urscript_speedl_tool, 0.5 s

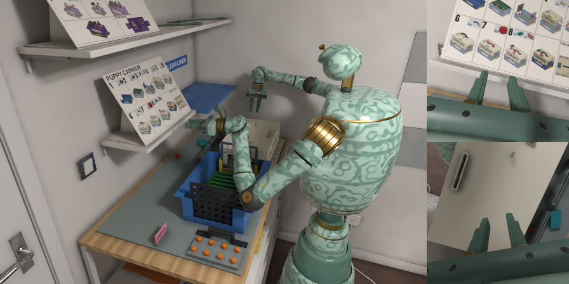R 229 592 1583, -12 96 -23, -95 -18 -25, 29. L -105 473 1114, -96 5 28, 28 0 96, 35. Base. Camera 1728, -1 45 89, 100 1 0

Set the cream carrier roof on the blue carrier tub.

speedl(in_tool([-0.045, -0.052, 0.053, 0.02, 0.02, 0.98]), a=5) # right
rq_move(187) # right
speedl(in_tool([0.000, 0.000, 0.000, 0.00, 0.00, 0.00]), a=5) # left
rq_move(175) # left
set_base([0.000, 0.000, 0.000])
